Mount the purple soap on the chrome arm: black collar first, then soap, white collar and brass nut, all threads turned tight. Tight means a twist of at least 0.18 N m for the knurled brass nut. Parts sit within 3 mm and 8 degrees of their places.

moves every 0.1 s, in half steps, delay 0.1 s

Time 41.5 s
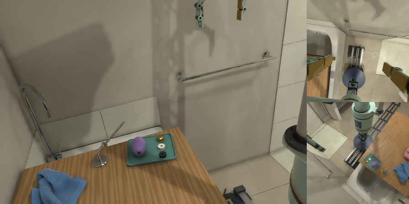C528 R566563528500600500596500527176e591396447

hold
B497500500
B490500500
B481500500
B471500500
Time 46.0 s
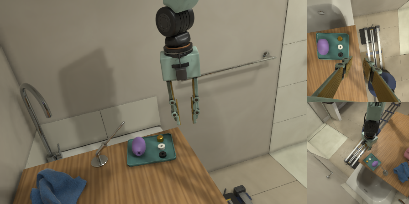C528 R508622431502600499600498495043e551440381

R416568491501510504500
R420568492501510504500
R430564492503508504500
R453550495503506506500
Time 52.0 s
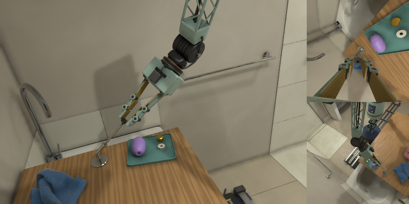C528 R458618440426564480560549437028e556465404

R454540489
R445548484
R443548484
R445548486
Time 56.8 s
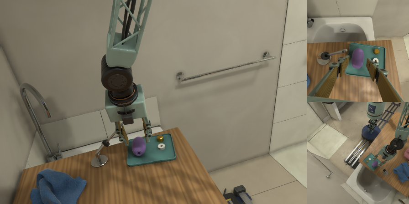C528 R464638433497594534600500508068e520461366

R498542516
R498540514
R498534512
R500528510
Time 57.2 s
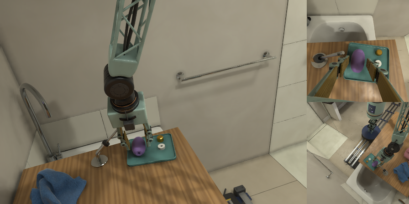C528 R464647436498594534600499508068e518468370

R501514506
hold
R500498500
R498500502500500500477
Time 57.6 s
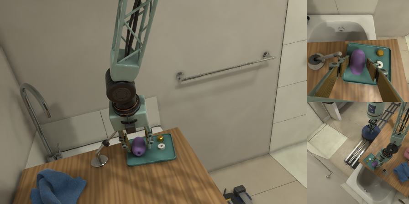C528 R464648437497594534600500508068e518470371

hold
R500500500
hold
hold
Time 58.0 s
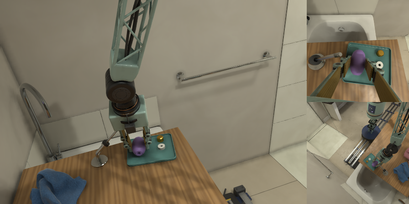C528 R464648437498594534600500508052e518470371

hold
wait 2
R504486499498490498500
R506474499495480495500
R508464497493474491500
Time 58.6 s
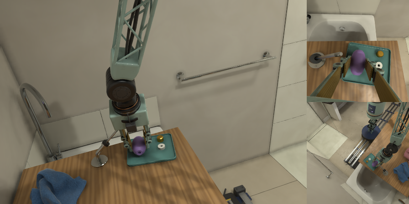C528 R464646437497594533599498516052e519467371

R508464497490470487500
R508460497490468485500
R506456497490466487500
R504458499490466487500
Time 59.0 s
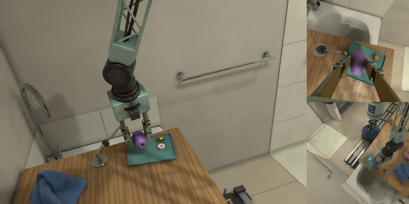C528 R466637436499597526591491540052e524461371

R502460502490468487500
R501460506490468487500
R503460508492468487500
R505466507492468487500
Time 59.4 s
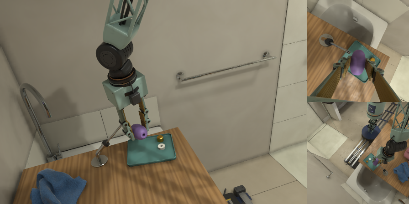C528 R467628437503598519577486562052e526458372

R505470507492468487500
R505474509492466487500
R505476507490466485500
R503478508492468485500
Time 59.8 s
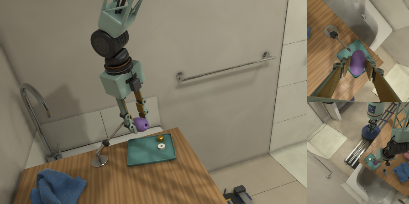C528 R468622439508599513557484581052e528458373

R503480510492468487500
R505482507492468487500
R505480507492468487500
R501478506492468485500
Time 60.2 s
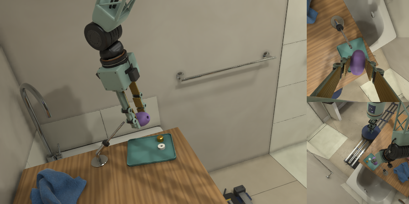C528 R469618441515598510533486593052e527460375

R499478504492468485500
R496478503492468487500
R496478501492468487500
R494478499492468487500
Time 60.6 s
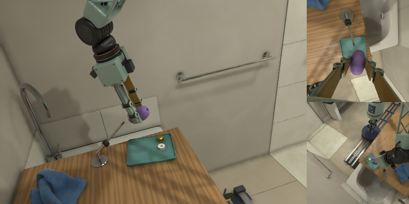C528 R468613441523597508507490599052e525463374

R492480499492468485500
R490480500492468487500
R490484502494470489500
R494490501495478491500
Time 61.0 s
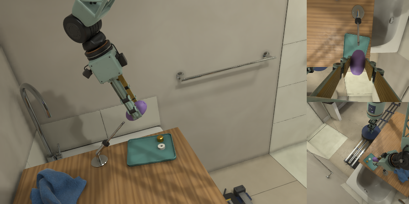C528 R466608441530595508482497598052e521467373

R494496499497486492500
R494500499497492496500
R494502499500494498500
hold
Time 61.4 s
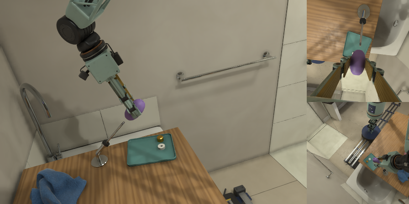C528 R465608441533594509474500597052e519470373

hold
hold
hold
hold
R490508498
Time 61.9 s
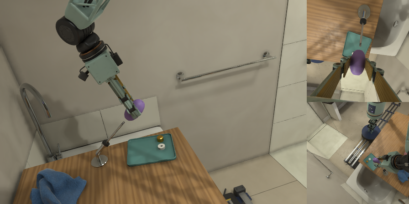C528 R465608441533594509474500597052e519470372

R481516495
R481518495500500500500
R485512496
R484510498
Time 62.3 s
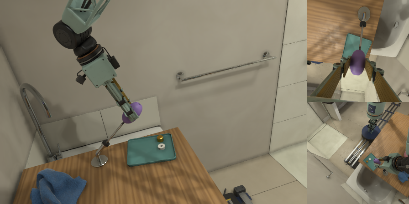C528 R462612440534594509474500597052e516475372

R479518495
R468530491
R456538489
R450542487
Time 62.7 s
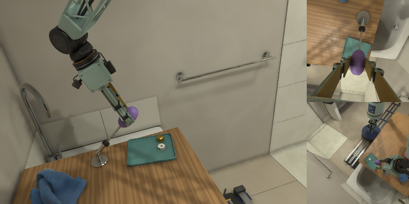C528 R456616439533594508474500597052e512483372

R449544485
R453542487
R458536488
R468526491
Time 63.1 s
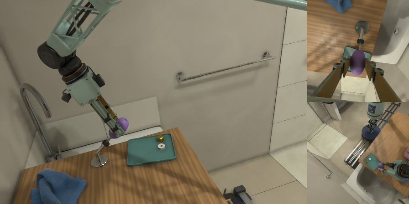C528 R445626436534594508474501597052e505498370

R481516495
R492506499
hold
hold
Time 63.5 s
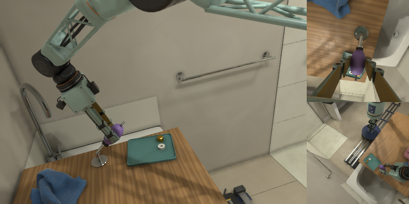C528 R441629435533594509474500597052e504501369

hold
R500502500500500502516
hold
hold
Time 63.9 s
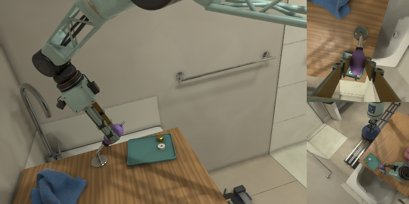C528 R441629435532594509474500597055e504500369

hold
hold
hold
hold
hold
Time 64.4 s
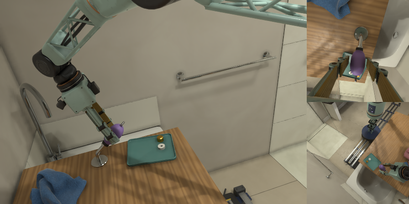C528 R441629435532594509474500597069e504500369

hold
R500478500498498500500
R504454501496494503500
R521436505495486507500
R538438510494478511500
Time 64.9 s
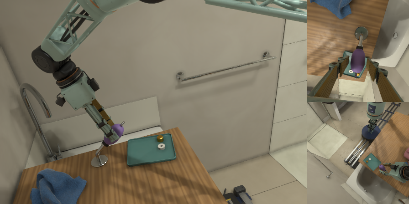C528 R442623435531595509470501596069e508490369

R555456514492474513500
R567478514490472514492
R575506515488470514500
R577522513488470514484
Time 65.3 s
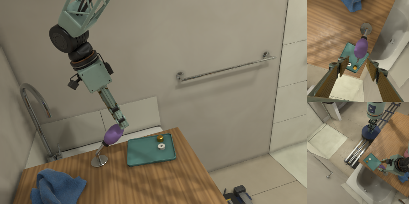C528 R455615438519598509451502587069e521467372

R578542508490470514500
R580554504490472514487
R577564502490474512500
R571566501491476509500
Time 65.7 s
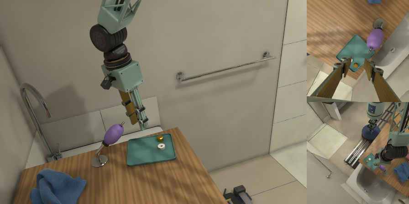C528 R473626440507600505432501573044e532460380

R559564501493480509500
R547554501493486507500
R530542499494492503500
R516530500498496500500
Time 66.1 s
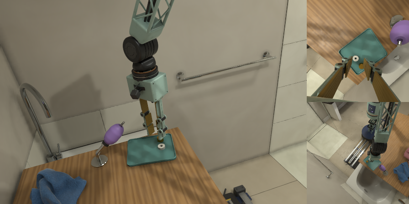C528 R485639440500600500422500563044e537463387

R506518499500498500500
R502510500
R500504500
hold
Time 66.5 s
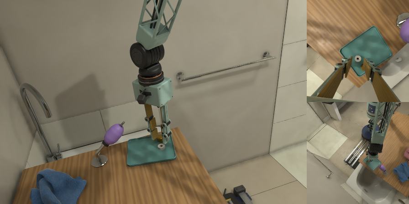C528 R486643440500600500421500562044e536465388

hold
R500520498
R500538498
R500544500
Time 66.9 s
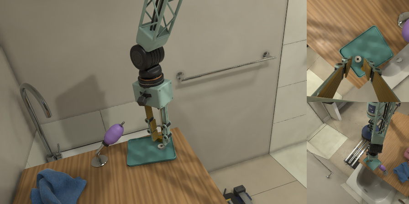C528 R486647440500600500421500562044e535468389

R500534500
R500518500
R500506500
R500500500
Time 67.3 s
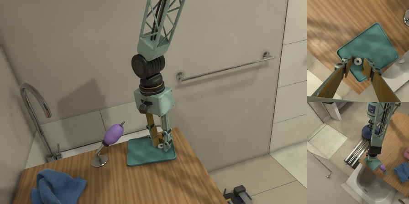C528 R486652440500600500421500562044e534471390

R500500500500500500460
R500500500500500500460
R500500500500500500460
R500500500500500500467
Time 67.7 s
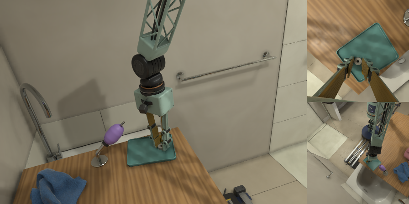C528 R486652440500600500421500562028e534471390

hold
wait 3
R494482501497502507500
R486464500494504515500
R480450501489506524500
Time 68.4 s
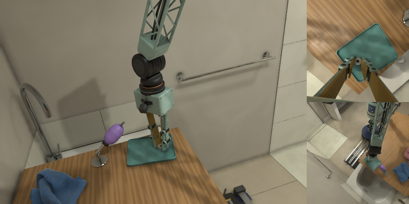C528 R485649440497600499422498563028e536468391

R474448502486510528500
R472446502483510533500
R470446503483510535500
R472450504483510535500
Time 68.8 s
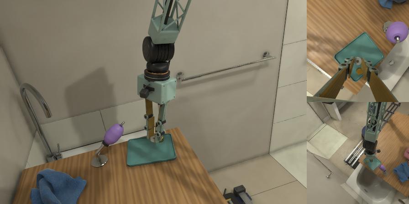C528 R479638440477597492428489568028e546460394

R470450505483510535500
R470450505483510537500
R470452505483510537500
R470452505483512537500
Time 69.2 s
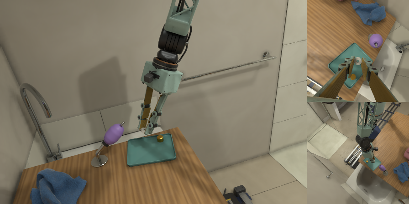C528 R473627440454587485438480576028e554457398

R468452505485510535500
R470456505487510532500
R472462502486508530500
R480474501489506524500
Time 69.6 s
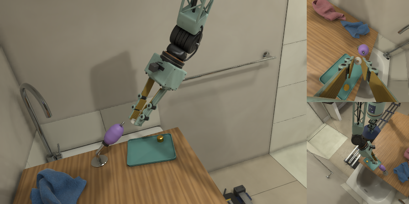C528 R466617441434573481449475582028e559458402

R486484502493504517500
R488494500496502511500
R492500499499502506500
R496500501
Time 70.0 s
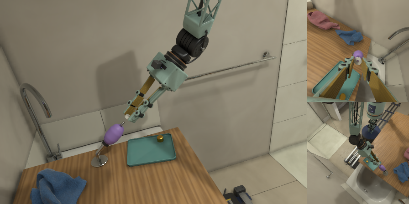C528 R463614441427565480454474585028e560460404

hold
hold
hold
R491508497
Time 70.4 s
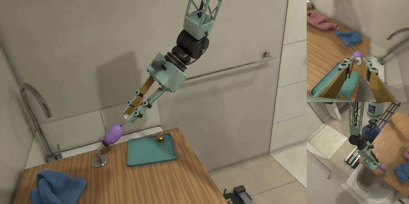C528 R463614441426564480454474585028e560460404

R483516494
R481518495
R485512496
R485512496
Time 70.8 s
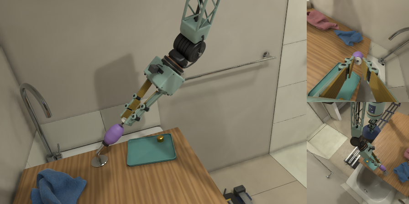C528 R459617440426564480454474585028e557463404

R483514494
R485514496
R488512498
R491508497
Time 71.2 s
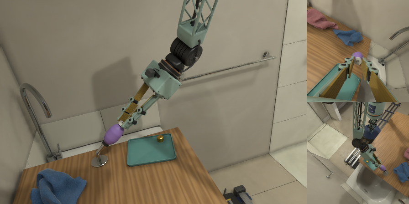C528 R456620439426564480454474585028e554466404

hold
hold
R500500498500500500515
hold
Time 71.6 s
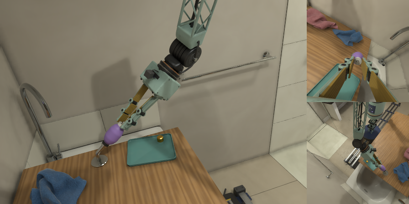C528 R456621439426564480454474585028e554466404

hold
hold
hold
hold
hold
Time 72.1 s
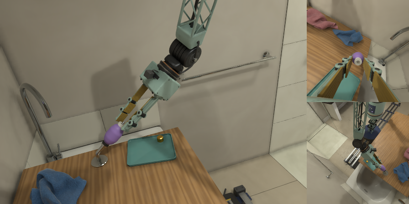C528 R456621439426564480454474585043e554466404

hold
R513500508505492493500
R527500518510486486500
R534502523513480482500
R535512519517476477500
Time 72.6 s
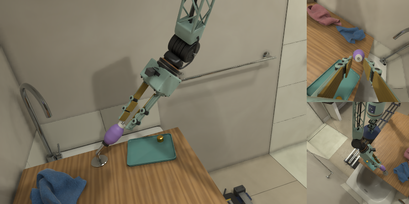C528 R461621442433571478444472578043e556465404

R535518517518476475500
R533518517520476475500
R532520513520476475500
R530524512520476475500
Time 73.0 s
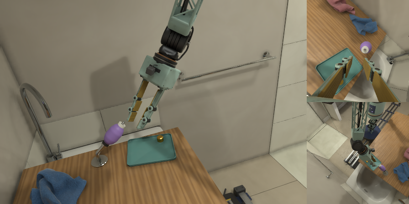C528 R468625445451584478426474562043e554464402

R530524510518476475500
R530524512520476475500
R530524514520476475500
R530524512520476473500
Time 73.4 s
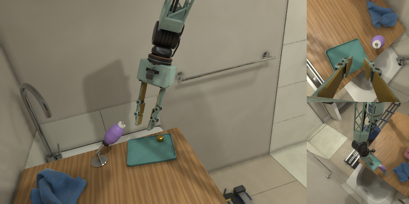C528 R475630448469594483413480544043e549464399

R530526512520474473500
R530526510520474475500
R530528510520476475500
R528526508518478475500
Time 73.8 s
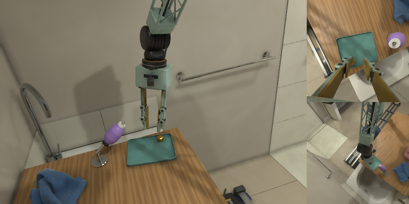C528 R482636451489599492403491524043e543466396

R519522507515484479500
R513518504512490486500
R506512501507494493500
R504508499503496495500
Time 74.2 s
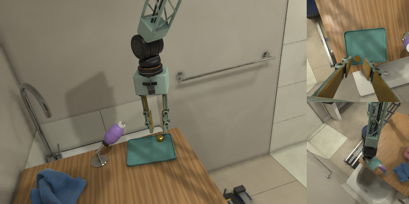C528 R485640452499600499401499515043e539468393

hold
hold
R500500500
hold
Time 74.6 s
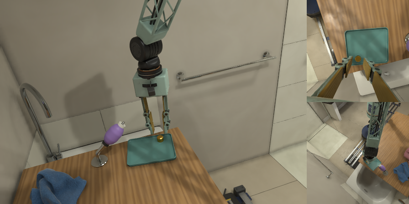C528 R485641452500600500401500514043e539469393

hold
hold
R498512500
R500528500
R500538500
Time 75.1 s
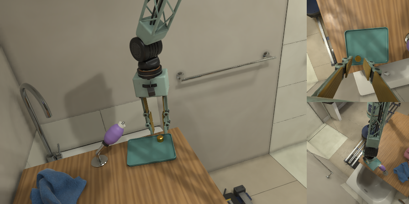C528 R485643452500600500401500514043e538471394

R500538500
R500532500
R500524500
R502512500
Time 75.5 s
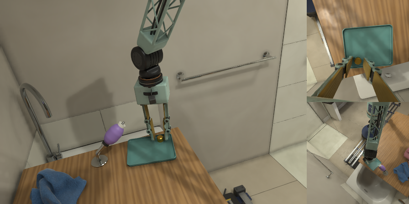C528 R485650452500600500401500514043e536476396

hold
hold
R500500498500500500460
R500500500500500500460
